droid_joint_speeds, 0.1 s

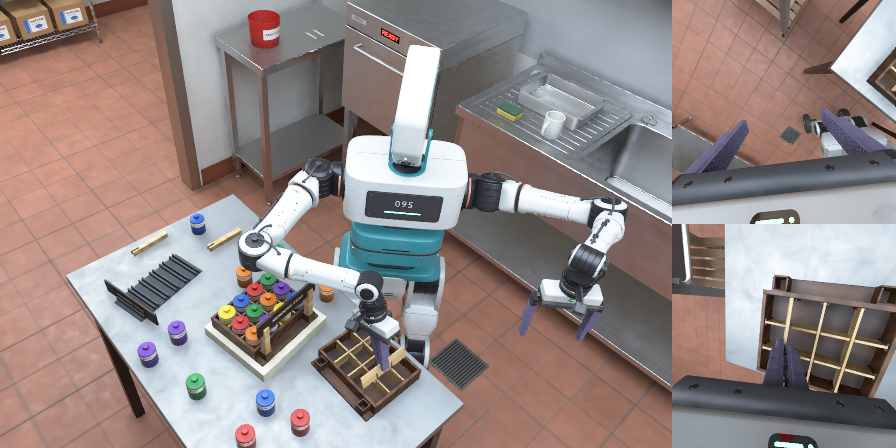R joints 86 28 -91 108 -105 73 -54, 460 -20 80, 22 22 -95, -67 -68 -31, 3. L joints 116 66 -96 98 103 -106 32, 432 378 249, 0 0 -100, -1 -100 0, 128. Torso joints 395. Base. Camera 1325 -121 1406, -72 -4 -69, -9 100 4

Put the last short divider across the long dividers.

[-0.02, -0.02, -0.02, -0.03, 0.02, 0.00, -0.06, 1.00, 0.00, 0.00, 0.00, 0.00, 0.00, 0.00, 0.00, 0.00, 0.000, 0.000, 0.000, 0.00]
